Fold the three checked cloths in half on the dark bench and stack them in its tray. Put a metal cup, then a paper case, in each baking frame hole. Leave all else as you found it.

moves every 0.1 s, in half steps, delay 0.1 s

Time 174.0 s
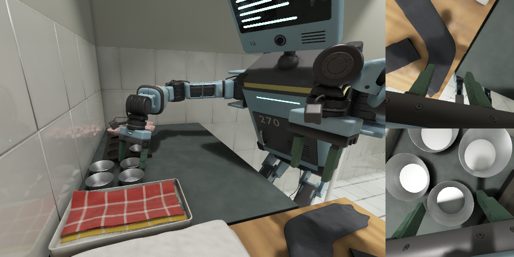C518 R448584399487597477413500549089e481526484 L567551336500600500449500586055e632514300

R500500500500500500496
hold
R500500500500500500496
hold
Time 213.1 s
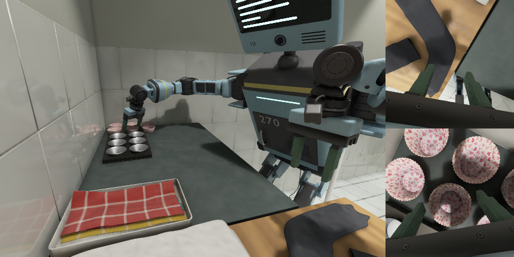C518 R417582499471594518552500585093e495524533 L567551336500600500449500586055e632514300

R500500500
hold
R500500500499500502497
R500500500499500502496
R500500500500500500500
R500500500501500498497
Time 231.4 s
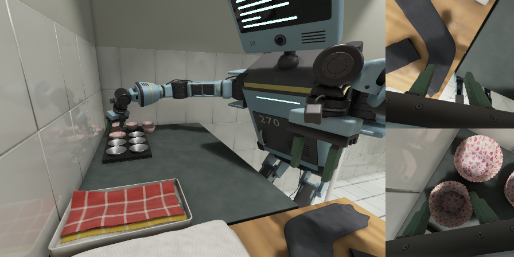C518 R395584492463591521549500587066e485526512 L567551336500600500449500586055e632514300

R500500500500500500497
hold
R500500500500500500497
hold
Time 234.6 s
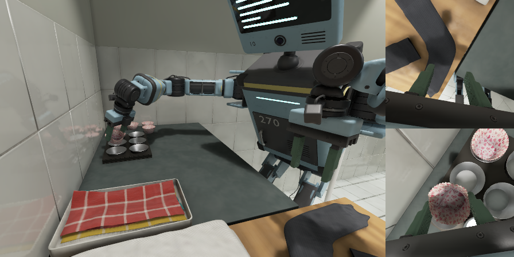C518 R422571428462591519544500590061e480520486 L567551336500600500449500586055e632515300

R512514474
R506512487
R502508494
R501504498
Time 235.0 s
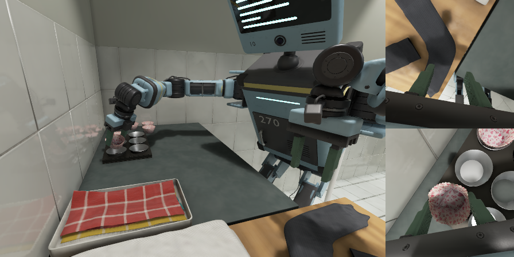C518 R424573425462591518544500590061e481522483 L567551336500600500449500586055e632515300

hold
hold
hold
R498502499501500498500
R498504499497500495500
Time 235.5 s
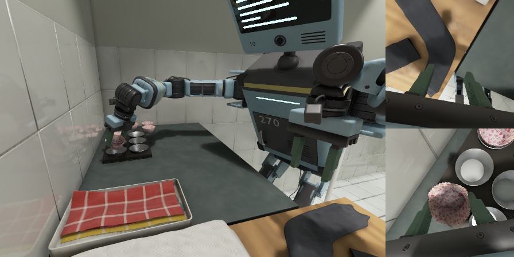C518 R424573425462591518544500590061e481522482 L567551336500600500449500586055e632515300

R500510500495500490500
R500512500492500485500
R502516499492500483500
R502518499492500483500
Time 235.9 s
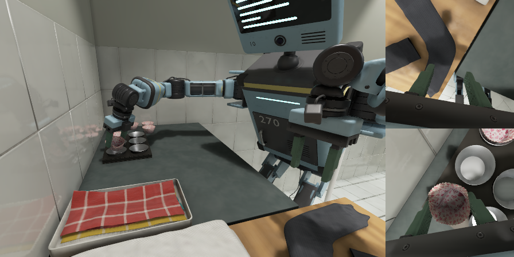C518 R424575425470594514544500590061e481523482 L567551336500600500449500586055e632515300

R502516499492500485500
R502514499495500490500
R500514500497500495500
R500514500
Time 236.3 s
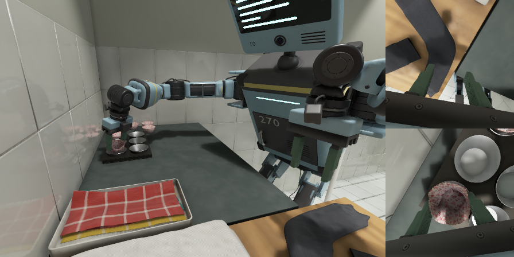C518 R425579424479597510544500590061e481525481 L567551336500600500449500586055e632515300

R500510500
R500506500
hold
hold
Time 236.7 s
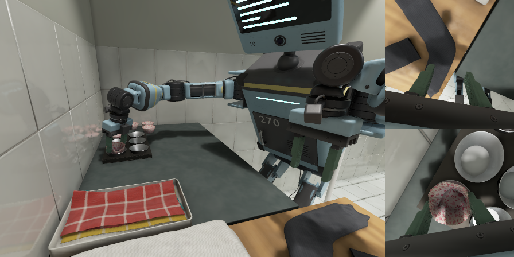C518 R424581424479597510544500590061e481526481 L567551336500600500449500586055e632515300

hold
R500500500500500500527
hold
hold
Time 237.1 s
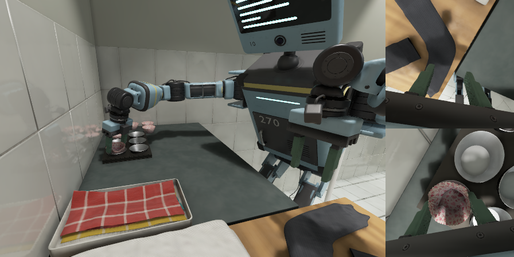C518 R424581424479597510544500590078e481526481 L567551336500600500449500586055e632515300

hold
hold
hold
hold
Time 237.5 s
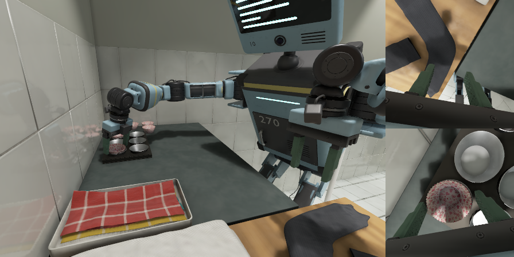C518 R424581424479597510544500590088e481526481 L567551336500600500449500586055e632515300

hold
hold
hold
R500494500
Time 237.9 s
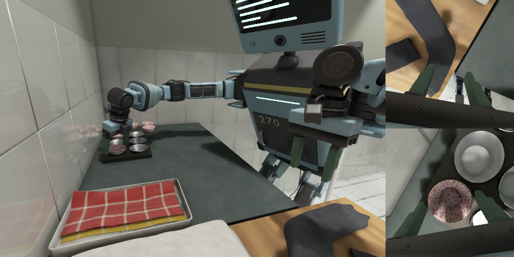C518 R424581424479597510544500590088e481526481 L567551336500600500449500586055e632515300

R499484502
R495474511
R490468526
R482470549
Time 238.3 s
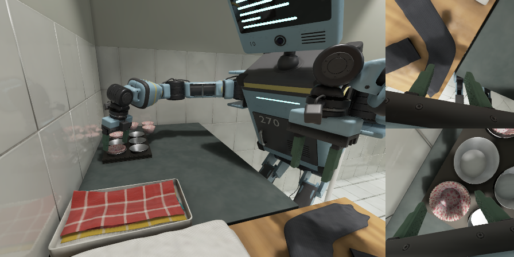C518 R423576427479597510544500590088e481524483 L567551336500600500449500586055e632515300

R472474567e500484544
R465480584502500501500e503484553
R463486591503502503500e505490556
R462494595505502506500e506498556
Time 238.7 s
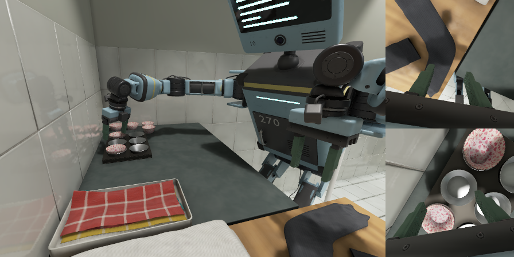C518 R417571444478597511544500590088e481521494 L567551336500600500449500586055e632515300

R460492594504502507500e509496555
R459494596504504509500
R460496594504504509497
R460498594504502507500
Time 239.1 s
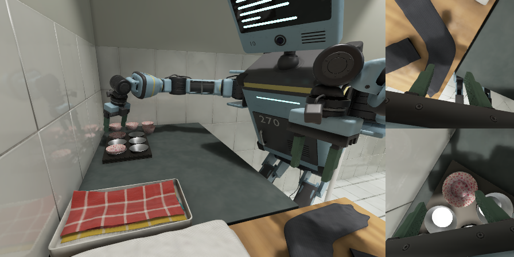C518 R408570465473595514546500589085e483521505 L567551336500600500449500586055e632514300

R460498594504502507500
R459500596506504508500
R459502596506504508500
R462504595504502507500e509496526
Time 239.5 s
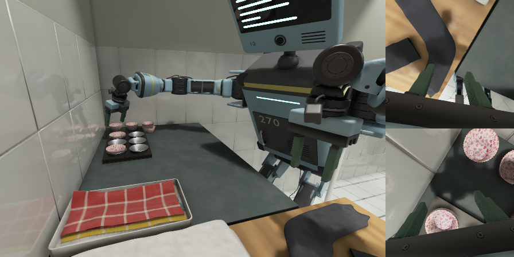C518 R399570486468593518548500588085e485521512 L567551336500600500449500586055e632514300

R462504593504502507500
R464506587504502507500
R467508578502502507500
R473510565
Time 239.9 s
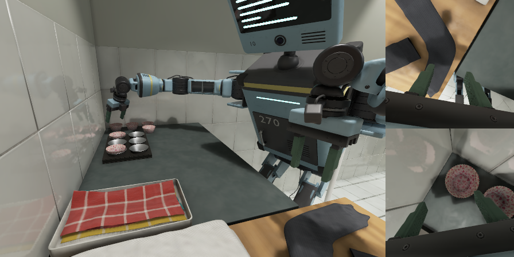C518 R392571505464591520549500587085e486522514 L567551336500600500449500586055e632515300

R480512548
R488514528
R494512515
hold
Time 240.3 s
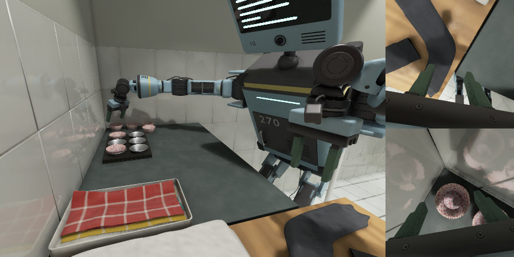C518 R389574512463591520549500587085e485523512 L567551336500600500449500586055e632515300

R499502502
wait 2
R500502500
R500506500
R501510498
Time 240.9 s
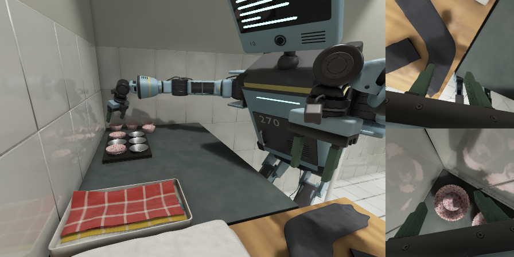C518 R388575512463591521549500587085e485523512 L567551336500600500449500586055e632515300

R501514498
R500520500
R500522500
R501524498
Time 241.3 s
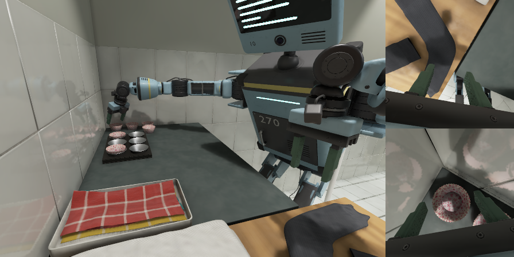C518 R389578512463591521549500587085e485525512 L567551336500600500449500586055e632515300

R501522498
R500520500
R500518500
R500512500
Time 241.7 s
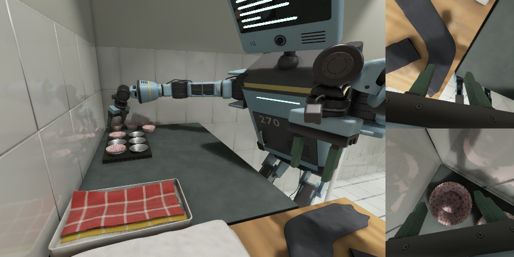C518 R389583512463591521549500587085e485527512 L567551336500600500449500586055e632515300

R500508500
hold
hold
hold
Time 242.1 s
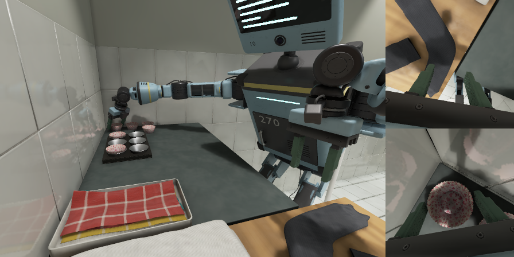C518 R389584512463591521549500587085e485528511 L567551336500600500449500586055e632515300

R499500502500500500497
hold
R500500500500500500497
hold
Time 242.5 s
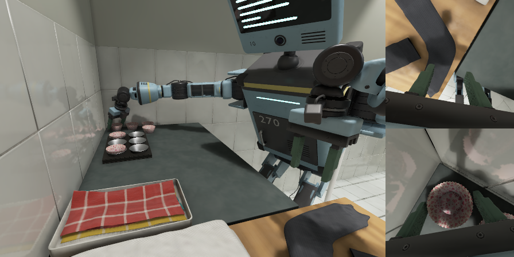C518 R389584512463591521549500587079e485528511 L567551336500600500449500586055e632515300

R500500500502500501497
hold
R500500500500500500497
hold
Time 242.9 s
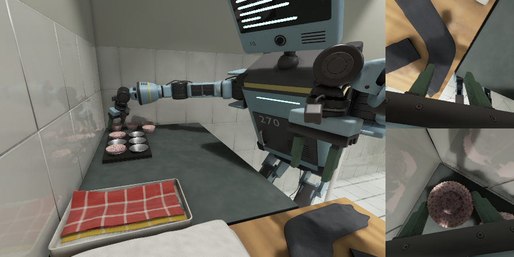C518 R389584512463590521549500587073e485528511 L567551336500600500449500586055e632515300

R500500500500500500497
hold
R500500500500500500497
hold
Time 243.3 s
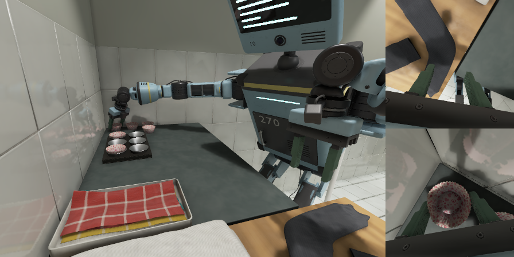C518 R389584512463590521549500587067e485528511 L567551336500600500449500586055e632515300

R500500500500500500497
hold
R500500500500500500497
hold
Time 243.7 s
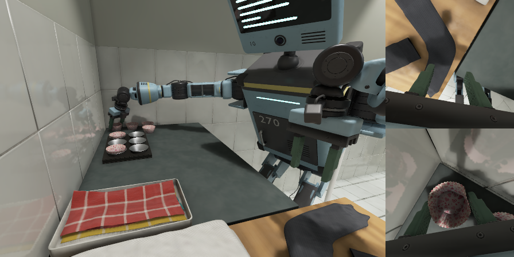C518 R389584512463590521549500587062e485528511 L567551336500600500449500586055e632515300

hold
hold
hold
hold
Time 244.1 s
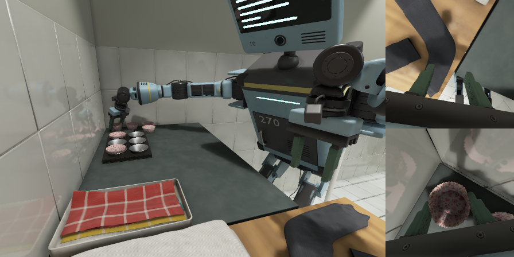C518 R389584512463590521549500587062e485528511 L567551336500600500449500586055e632515300

R500496500
R500490500
R501482498
R503476497
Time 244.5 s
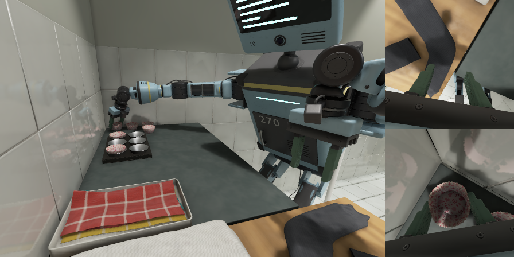C518 R389582512463590521549500587062e485527512 L567551336500600500449500586055e632515300

R504466493
R508458486
R514458473e504476516
R520460460
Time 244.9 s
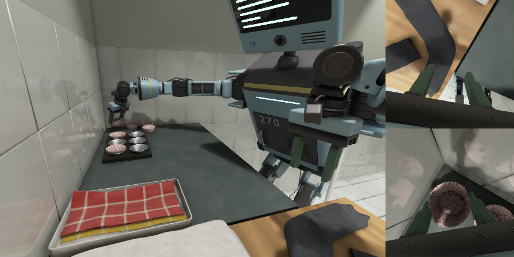C518 R390575510463590521549500587062e486524514 L567551336500600500449500586055e632515300

R525468445501500498497
R527476437499500498496
R529484431498498499509
R529490431
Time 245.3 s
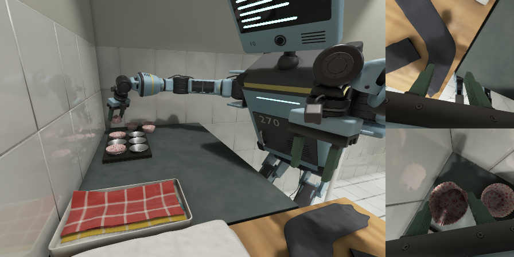C518 R395569497463591521549500587061e486521516 L567551336500600500449500586055e632515300

R529494431499498498500
R529496429499496498500e494494486
R529498429e492494483
R529500429501496498500e495496482
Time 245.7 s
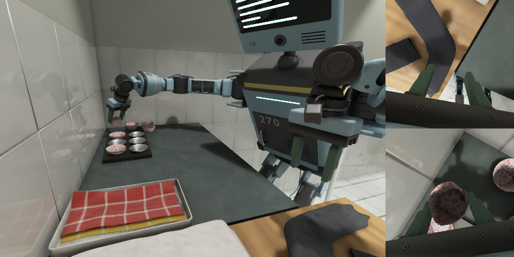C518 R402567480463591519547500588061e485520514 L567551336500600500449500586055e632514300

R529502429
R529502429499498498500
R529504429
R529508431498496499497
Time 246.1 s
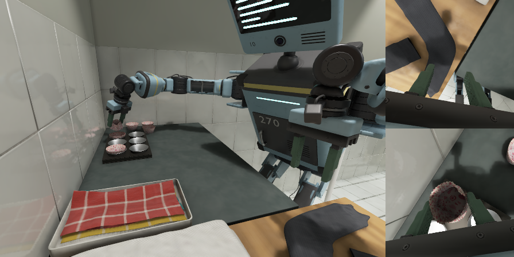C518 R409568465464592519546500589060e484520508 L567551336500600500449500586055e632515300

R528510433
R526512439501498498500
R521510450e493498469
R510506472
